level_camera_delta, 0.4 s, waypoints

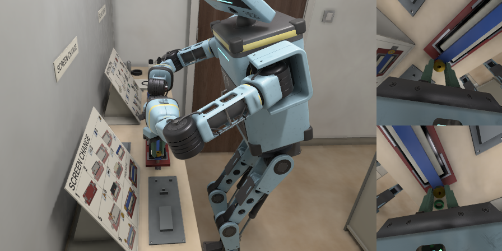R -108 689 1220, 0 100 0, -99 0 14, 27. L -84 687 1027, 0 100 0, 75 0 66, 27. Base. Camera 1518, 3 48 88, 100 -6 0

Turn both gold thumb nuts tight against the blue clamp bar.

R501500501500604500492 L500500500500603500492 B500500500
